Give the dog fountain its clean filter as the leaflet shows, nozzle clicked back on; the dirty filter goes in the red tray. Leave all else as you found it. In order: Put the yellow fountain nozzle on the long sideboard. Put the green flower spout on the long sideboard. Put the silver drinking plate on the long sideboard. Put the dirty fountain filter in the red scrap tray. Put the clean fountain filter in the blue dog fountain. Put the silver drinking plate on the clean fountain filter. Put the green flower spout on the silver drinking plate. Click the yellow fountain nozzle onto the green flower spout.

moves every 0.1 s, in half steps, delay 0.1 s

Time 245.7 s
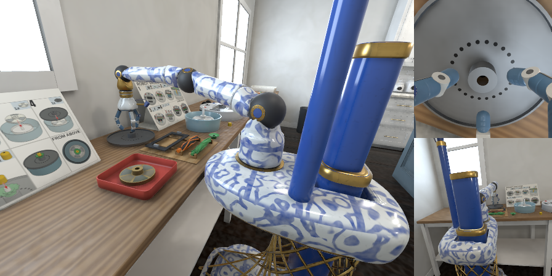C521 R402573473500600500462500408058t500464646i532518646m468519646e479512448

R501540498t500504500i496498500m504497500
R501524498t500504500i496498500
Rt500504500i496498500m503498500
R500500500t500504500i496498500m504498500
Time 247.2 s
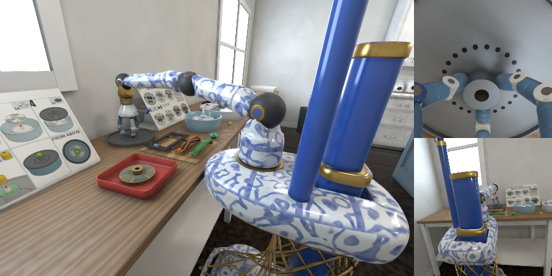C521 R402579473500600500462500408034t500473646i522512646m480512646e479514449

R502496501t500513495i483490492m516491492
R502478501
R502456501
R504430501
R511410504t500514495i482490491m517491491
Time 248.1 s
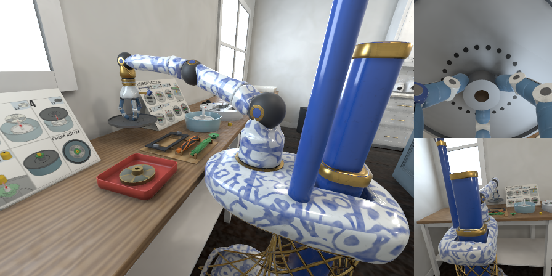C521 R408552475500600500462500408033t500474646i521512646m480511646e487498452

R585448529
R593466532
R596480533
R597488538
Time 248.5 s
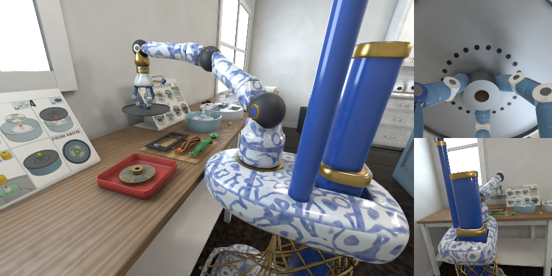C521 R427542482500600501462501408033t500474646i521512646m480511646e508487460

R596492541497500501500
R594492545
R592492551
R589492554
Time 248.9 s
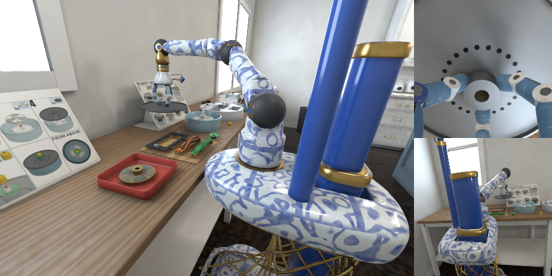C521 R448541491499600500462500408033t500474646i521512646m480511646e527482465

R585492559
R583492564
R578492567
R575492568
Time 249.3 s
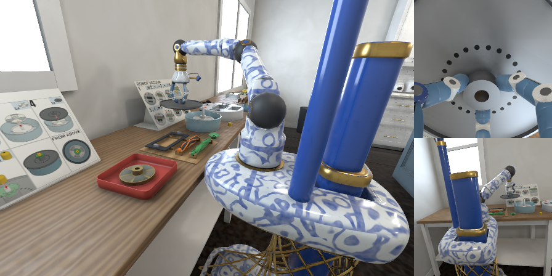C521 R466540505499600500462500408033t500474646i521512646m480511646e539482467

R574494572
R571498573
R570506570
R562512563
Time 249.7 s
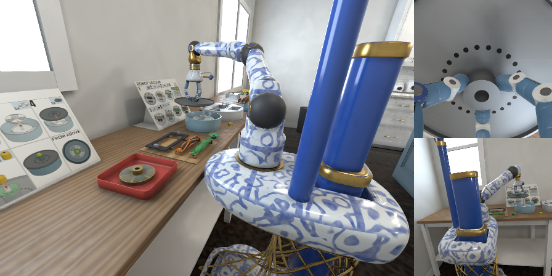C521 R482539521499600499462499408033t500474646i521512646m480511646e545486469

R545520544
R523522523
R507514509
hold
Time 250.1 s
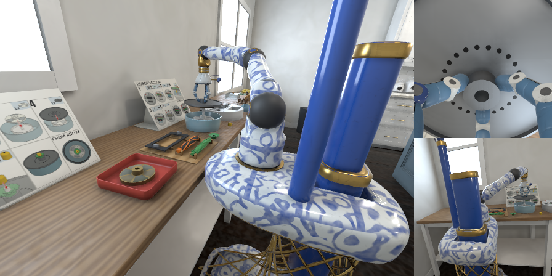C521 R490543529500600499462499408033t500474646i521512646m480511646e547490471

R500498500
hold
R501498498
R501504498
R503508499
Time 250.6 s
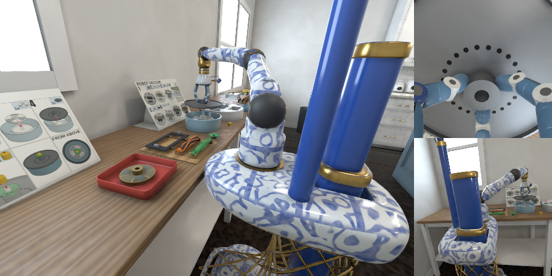C521 R490544530500600500462500408033t500474646i521512646m480511646e547490471

R503512499
R501514498
R501518498
R500524500
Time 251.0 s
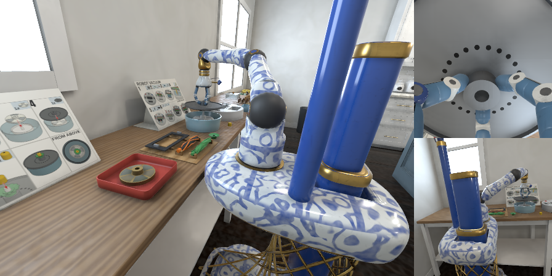C521 R491547529500600500462500408033t500474646i521512646m480511646e548491471

R500536500
R499546497
R500540500
R500530500
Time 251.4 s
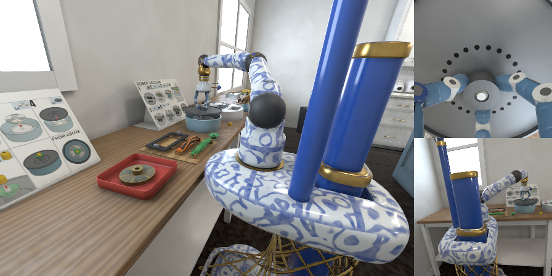C521 R491556529500600500462500408033t500474646i521512646m480511646e550494473

R500522500
R501518498
hold
hold
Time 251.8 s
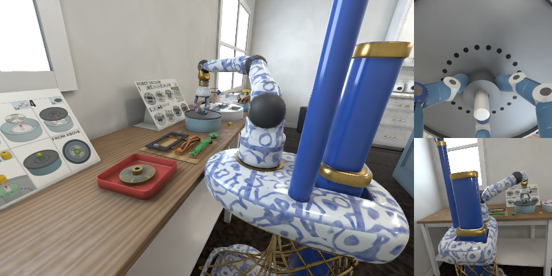C521 R491561529500600500462500408033t500474646i521512646m480511646e550496473

R500500500
hold
Rt499513495i482489491m518491491
Rt500505499i494496498m506497498
R500498500t500499500i501500500m499500500
Rt500499500i501501500m499501500
Rt500498500i501501500m499501500
Rt500498500i501501500m499501500
Rt500494500i506503500m494503500
Rt500489500i511506500m488507500
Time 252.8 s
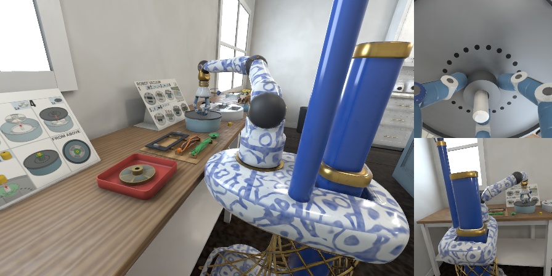C521 R491561529500600500462500408041t500469646i524514647m477513646e550496473

Rt500484500i515508500m484509500
R500496500t500487500i513507500m486508500
R500480500t500493500
R500460500
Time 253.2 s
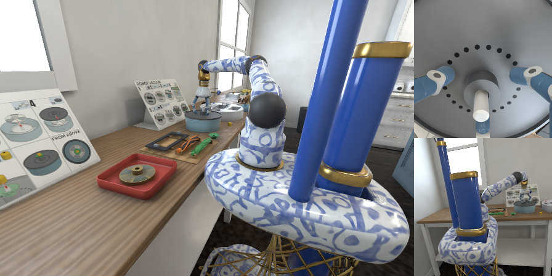C521 R491559529500600500462500408075t500454646i539522647m461522647e550495473

R501438496t500499500
R505428487500498500500e499460480
R518438458500494500500
R528454429500490500500
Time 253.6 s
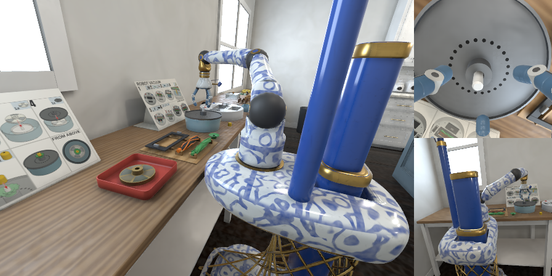C521 R492545525500600500464500407077t500453646i540523647m460523646e552487469

R534468414500490500500
R534480408498490499500
R534490408498488499500
R535500411497488501500
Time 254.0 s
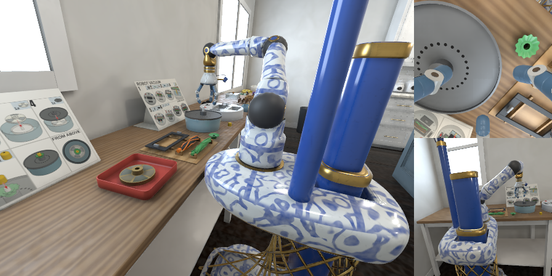C521 R500541506500600502471502404077t500453646i540523647m460523646e567476458

R533524416496490500500
R528548425496492499500
R521572444498492499500
R514586461
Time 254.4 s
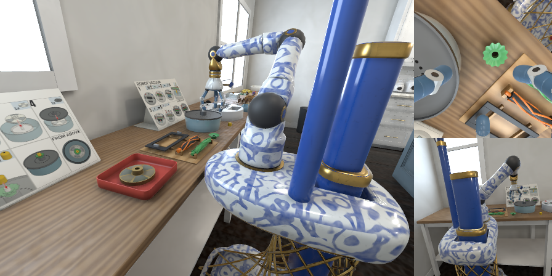C521 R506551490501600501478501403077t500453646i540523647m460523646e577474451

R508590477497498501500
R503582486497498501500
R501562492
R501540498
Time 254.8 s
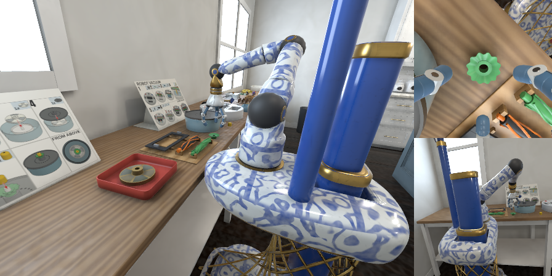C521 R507568486500600500479500402077t500453646i540523647m460523646e578479455

R500518500
R500504500
hold
hold
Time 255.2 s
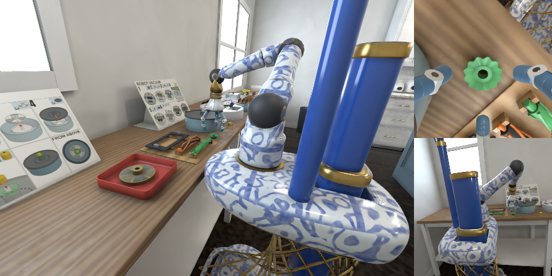C521 R507571486500600500479500402077t500453646i540523647m460523646e578480456

R500520500t500503500i497498500m503498500
R500542500t500505500i496498500m504498500
R500546500i496498500m504498500
R501540498t500505500i496498500m504498500
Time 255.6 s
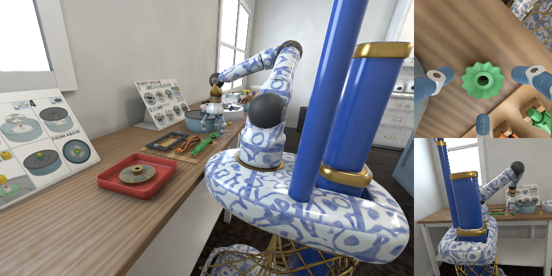C521 R507578486500600499479499402070t500457646i537522647m463522646e578483459

R501524498t500505500i496497500m504498500
Rt500505500i496497500m504498500
R500500500t500505500i496497500m504498500
Rt500505500i495498500m504498500
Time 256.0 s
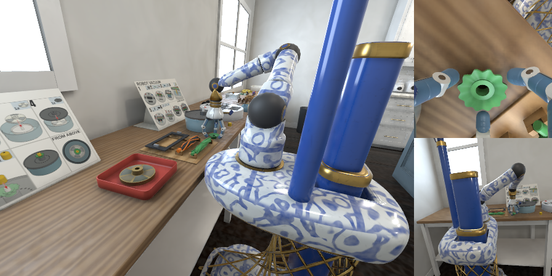C521 R507581486500600500479500402060t500463646i533519647m467519647e577485460

Rt500505500i495498500m504497500
Rt500505500i495498500m504497500
Rt500505500i496497500m504497500
Rt500502500i499499500m504498500
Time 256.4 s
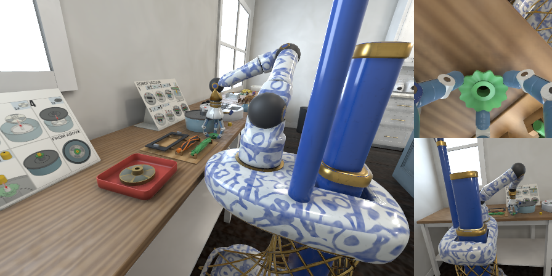C521 R507581486500600500479500402050t500468647i528517647m471517647e577485460

Ri497498499m503499499
Rt500506498i491495497m508496497
Rt500510497i486492495m512493496
Rt500512496i485491494m513492495
hold
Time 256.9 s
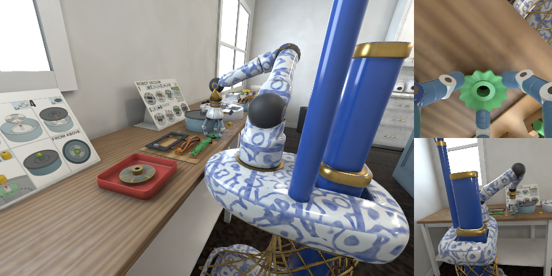C521 R507581486500600500479500402047t500469646i527516646m472516646e577485460

hold
R500480500i487492495
R499456502
R499432504
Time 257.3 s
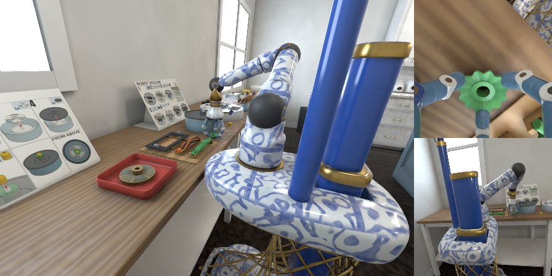C521 R507578486500600500479500402047t500469646i527516646m472516646e578482458

R497414509
R495404519
R490404528
R484412543
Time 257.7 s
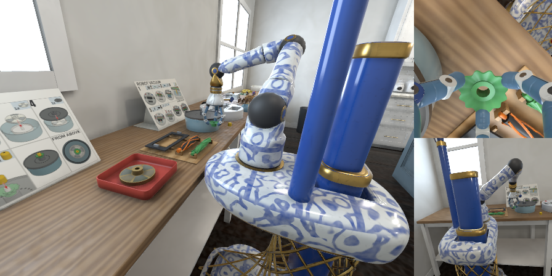C521 R506559489500600500479500402047t500469646i527516646m472516646e577476453

R478424560
R472442577
R466460586
R464474593
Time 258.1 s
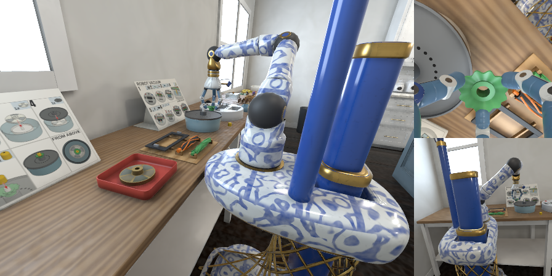C521 R501543503500600499479499402047t500469646i527516646m472516646e567477459

R465484596
R466496592
R469506584
R477518562
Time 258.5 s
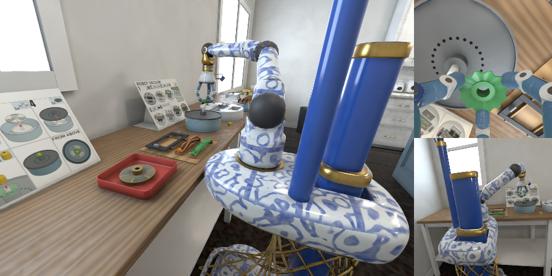C521 R494540523499600499479499402047t500469646i527516646m472516646e551486469

R485524535
R494516515
R499506504503500499500
R500502500
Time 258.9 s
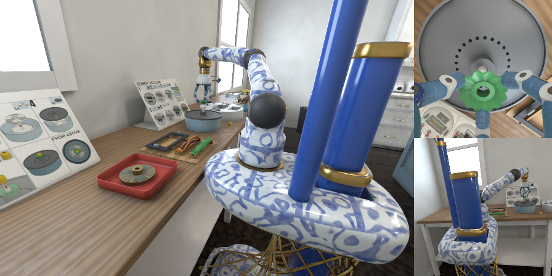C521 R491544530500600499479499402047t500469646i527516646m472516646e547490471

hold
hold
R500508500
R500516500
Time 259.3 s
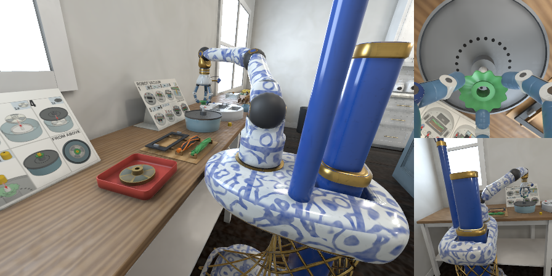C521 R491544530500600500479500402047t500469646i527516646m472516646e547490471

R500522500
R500522500
R500524500i488491495
R500526500
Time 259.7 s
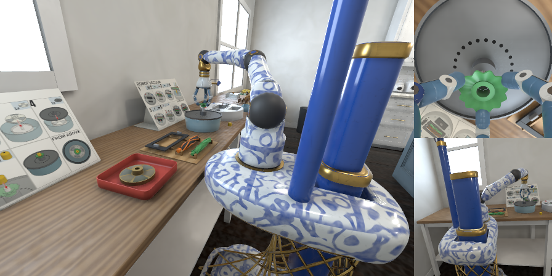C521 R491549530500600500479500402047t500469646i527516646m472516646e548491472

R500526500
R500522500
R500512500
hold
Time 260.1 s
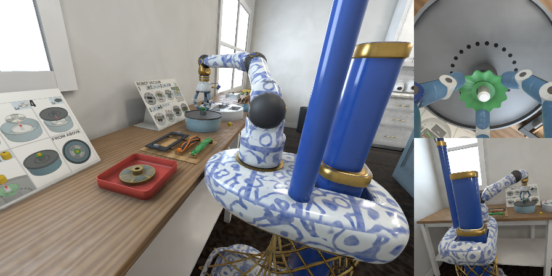C521 R491554530500600500479500402047t500469646i527516646m472516646e549493472

hold
Rt500506498i493496498m507496498
R500500500t500499500i499500500m501500500
Ri501500500m499500500
Rt500499500i501501500m499501500
R500500500t500498500i502501500m498501500
Rt500497500i502501500m498501500
Rt500493500i505503500m495503500
hold
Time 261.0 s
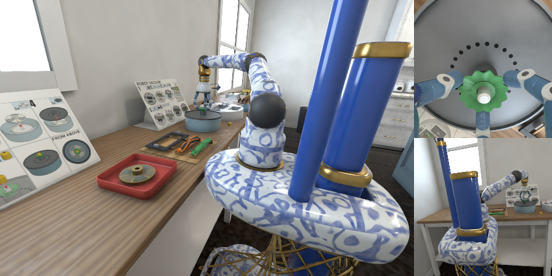C521 R491554530500600500479500402054t500465646i530518647m469517646e549493472

R500492500
R500474500t500499500
R508454501
R529440508500504500500
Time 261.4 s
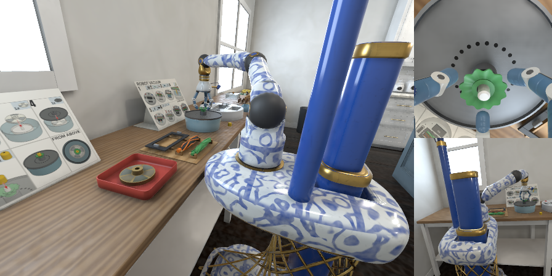C521 R491550530500600500479500402063t500460646i534520647m466520646e549491471

R555442518500508500500
R581464528500510500500
R595488533500510500500
R600504535498512499500
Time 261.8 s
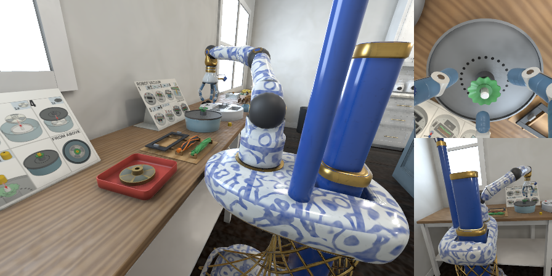C521 R505541535500600500474500404064t500460646i534520647m465520646e555489470

R599516532498512499500
R595532531501512498500
R586548527501510498500
R565566522500508500500
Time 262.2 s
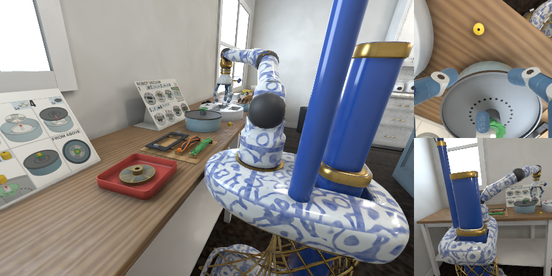C521 R526546542500600500465500406064t500460646i534520647m465520646e564493470

R541572515
R523562508503502499500
R508542503
R500518500
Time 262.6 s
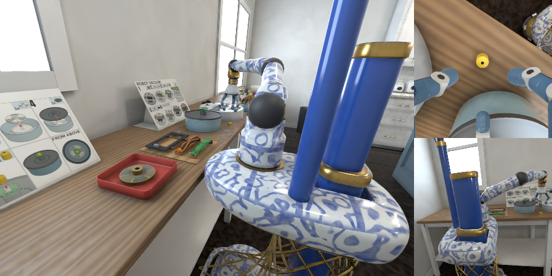C521 R534560545500600500462500407064t500460646i534520647m465520646e569499471

hold
R500500500
hold
R500502500t500504500i497498500m503498500
R498508499t500505500i496497500m504498500
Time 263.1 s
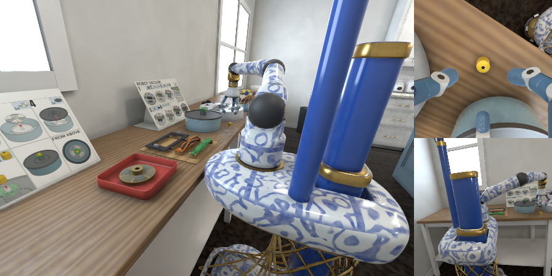C521 R534561545500600500462500407063t500460646i534520647m465520646e569499471

R500514500t500505500i496497500m504498500
R500522500t500505500i496497500m504498500
R501532498t500505500i496498500m504498500
R501540498t500505500i496498500m504498500
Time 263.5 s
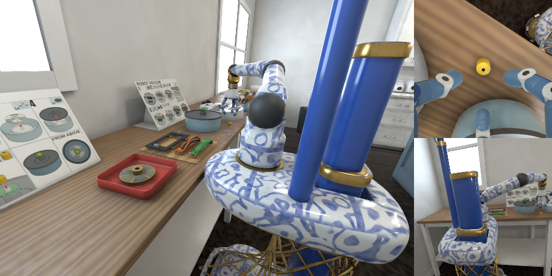C521 R534565545500600500462500407052t500467646i530517647m470517646e570501471

R500544500t500505500i496498500m504498500
R500544500t500505500i496498500m504498500
R498540499t500505500i496498500m504498500
R499536497t500505500i496498500m504498500
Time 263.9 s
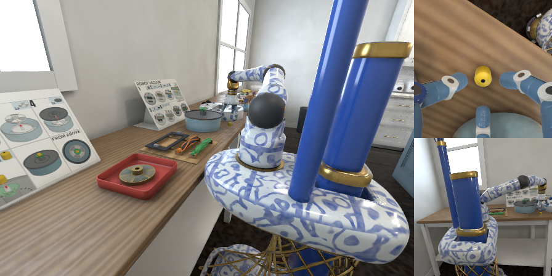C521 R534575545500600500462500407041t500473646i525514647m475515646e571505472

R500528500t500505500i496498500m504498500
R502520501t500505500i496498500m504498500
R500512500t500505500i496497500m504498500
R501506498t500505500i496497500m504497500
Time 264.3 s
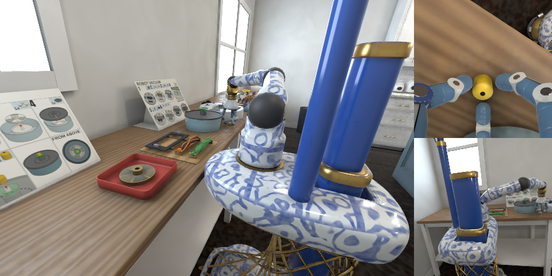C521 R534581545500600500462500407030t500479646i521512647m479513646e571508472

Rt500505500i496497500m504497500
Rt500505500i495498500m504497500
Rt500505500i495498500m504498500
Rt500505498i493496497m506496497
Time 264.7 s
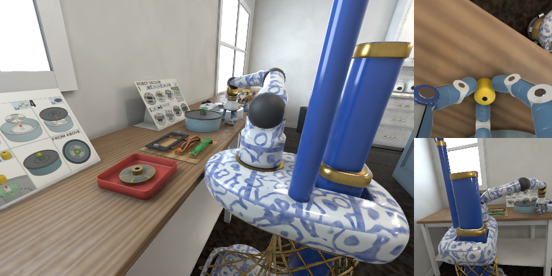C521 R534581545500600500462500407021t500484647i517510647m482510647e572508472

Rt500512493i484490490m516491490
Rt500519488i475485482m525486483
Rt500520488i475485482m526486483
Rt500519489m525486484
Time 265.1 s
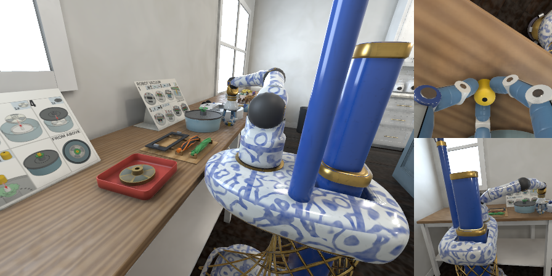C521 R534581545500600500462500407017t500486646i515508646m484509646e572508472

hold
hold
R498476499
R497450501
R492426497
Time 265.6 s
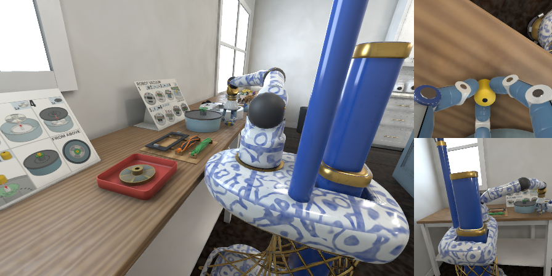C521 R534578545500600501462501407017t500486646i515508646m484509646e571505472

R481408493
R466402489
R449408483
R430422476
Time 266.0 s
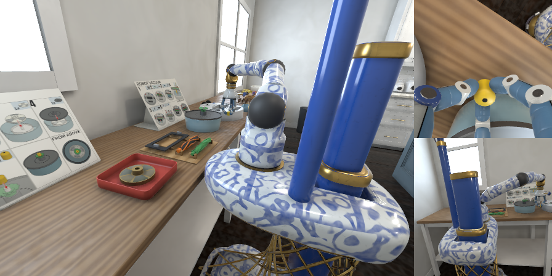C521 R529558543500600501462501407017t500486646i515508646m484509646e566496470

R417438472
R405454469
R401464468
R403474469
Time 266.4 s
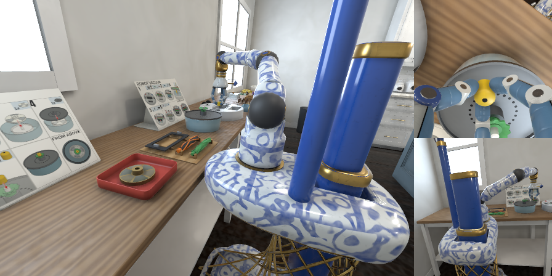C521 R510545536500600501462501407017t500486646i515508646m484509646e556490470

R408484471
R434502478
R461518486
R485514494
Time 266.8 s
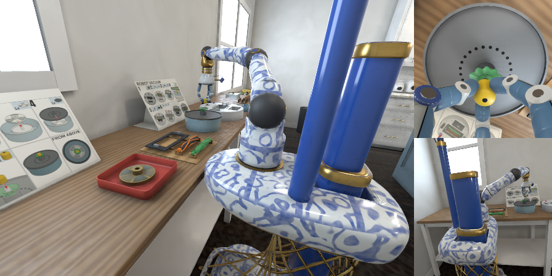C521 R493544531500600501462501407017t500486646i515508646m484509646e548490471

R496504499
R500500500i476486483m525488484
hold
hold
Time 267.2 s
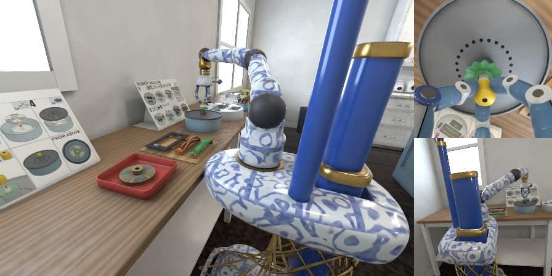C521 R491545530500600501462500407017t500486646i515508646m484509646e548490471

R502504501499500502500
R502510501500500504500
R500512500500500504500
R500512500
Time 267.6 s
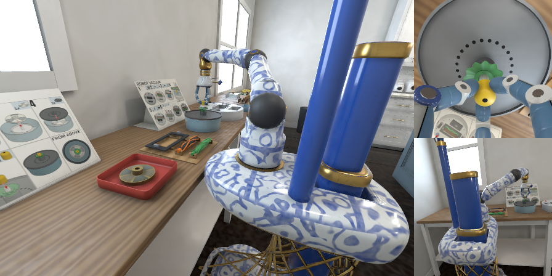C521 R492547530498600501462500407017t500486646i515508646m484509646e549491471

R500514500
R500516500
R501514498
R501516498
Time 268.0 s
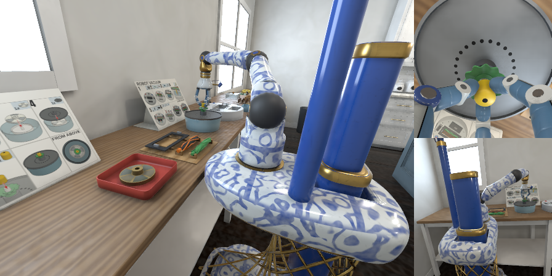C521 R491549530497600501462500407017t500486645i515508646m484509645e550492472

R500518500
R500518500
R500516500i476487485
hold
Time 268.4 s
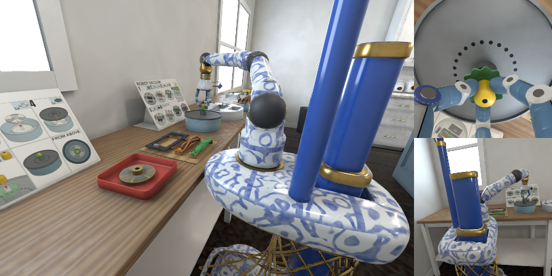C521 R491552530497600501462500407017t500486645i515508645m484509645e551492472

R501508498
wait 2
R501504498
R501500498
R500498500
R501496498
